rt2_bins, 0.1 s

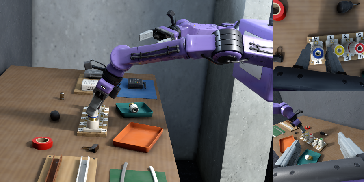R 474 -235 1064, 82 54 -16, 57 -82 13, 94. L 727 114 888, 40 -17 -90, -40 -92 -1, 38. Camera 863 1573 1412, -18 -94 -29, -98 17 7

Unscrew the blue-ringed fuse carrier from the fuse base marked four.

0 128 128 128 128 128 128 0 128 127 128 129 127 98 151
